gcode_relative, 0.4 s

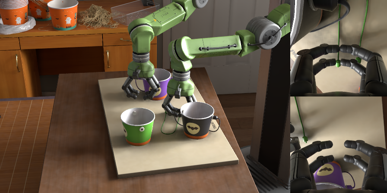R 627 8 65, 4 4 -100, 76 -65 0, 22, tips 18 -19 131, 18 19 131, -18 19 130, -18 -19 130. L 539 130 25, 4 3 -100, 74 -67 1, 0, tips 19 9 127, 18 -5 126, -18 -12 129, -18 11 129. Base. Camera 1351 1366 924, -42 -77 -49, -87 49 -1

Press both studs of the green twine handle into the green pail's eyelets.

T1 G91 G1 X-12.4 Y19.2 Z-2.4 A0.3 B-0.2 C-2.0 S21.8
T2 G91 G1 X-53.7 Y12.4 Z14.9
T2 M100 (thumb) 0.0 -7.4 -3.2
T2 M100 (index) 0.0 12.4 -5.4
T2 M100 (middle) 0.0 8.9 -5.8
T2 M100 (ring) 0.0 -9.0 -5.8
